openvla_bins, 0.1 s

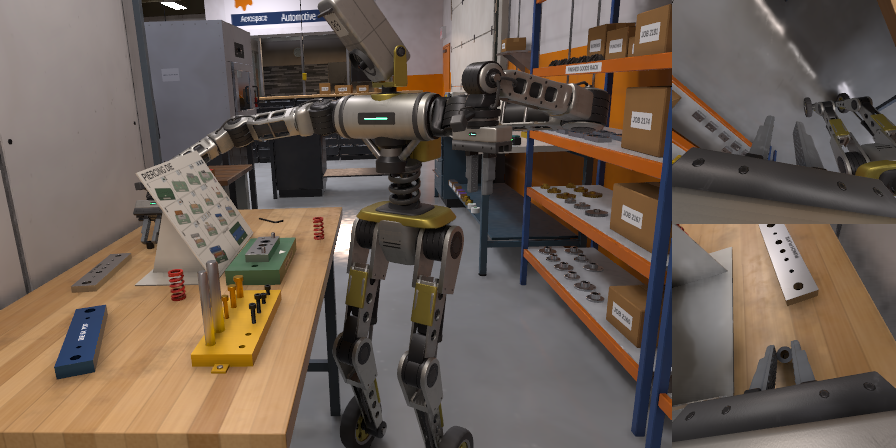R -539 44 1484, -1 88 -48, -100 3 7, 21. L 286 -73 1022, 5 97 25, -54 -19 82, 28. Base. Camera 1283, -4 -97 -25

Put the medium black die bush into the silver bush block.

127 115 125 128 128 128 0 128 128 128 128 128 128 64 128 128 128
